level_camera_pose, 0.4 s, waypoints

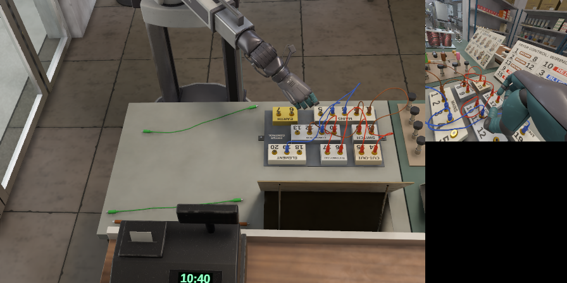R 209 1313 1260, 43 89 11, 48 -12 -87, 13, tips 17 25 104, 17 70 106, 6 36 87, -9 32 79, -18 32 70. Base. Camera 1484, -7 76 64, 100 9 0
R552828565543589511548488413013t500500500i500500500m500500500r500500500l500500500 B500500500

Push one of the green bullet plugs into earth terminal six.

R518830550524597491539482410013t500499499i500499500m500500499r500499499l500500501
